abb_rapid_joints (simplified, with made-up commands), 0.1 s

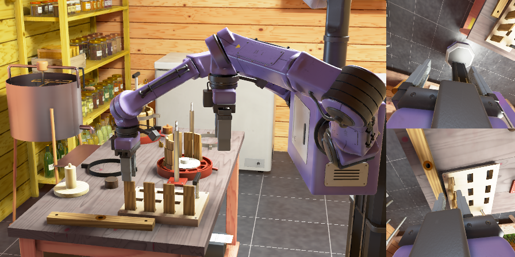R joints 124 -13 13 59 17 -75 53, 614 -66 138, 0 0 -100, -20 -98 0, 30. L joints 161 56 52 121 -9 -117 93, 360 221 341, 0 0 -100, 0 -100 0, 94. Torso joints 700. Base. Camera 446 1388 712, -1 -96 -28, -100 1 0
T_ROB_R: MoveAbsJ [123.6,-13.3,13.3,58.8,16.9,-75.5,53.2], v10, fine, tool0;
T_ROB_R: g_MoveTo 29.7;
T_ROB_L: MoveAbsJ [161.2,56.3,51.7,120.9,-9.0,-116.8,92.7], v10, fine, tool0;
T_ROB_L: g_MoveTo 94.0;
Set_torso [700.4];
Set_base [0.0,0.0,0.0];

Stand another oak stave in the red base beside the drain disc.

T_ROB_R: MoveAbsJ [122.6,-13.5,13.0,59.2,16.3,-73.8,52.6], v40, fine, tool0;
T_ROB_L: MoveAbsJ [161.1,56.3,51.8,120.9,-9.0,-116.8,92.7], v10, fine, tool0;
